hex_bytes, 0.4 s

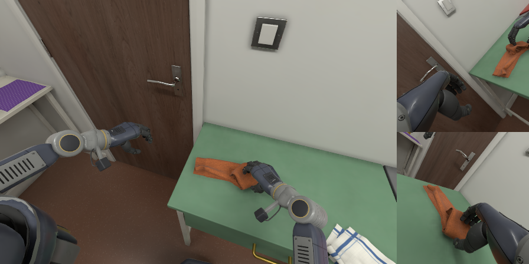R 191 619 317, -14 93 35, -33 -37 87, 45, tips 15 17 125, 21 77 125, 4 77 125, -13 78 121, -28 80 109. L -196 511 394, 24 94 24, -65 34 -68, 37, tips 15 -21 124, 21 -73 126, 4 -72 126, -13 -73 121, -28 -75 109. Base. Camera 1455, 0 74 67, 100 0 0

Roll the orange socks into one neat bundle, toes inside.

7EE7F1884800800800AED8028418008007B48008017B38008007B48017FF7C68008008008008008008009E7800800800800800800800800800800800800800800800800800800
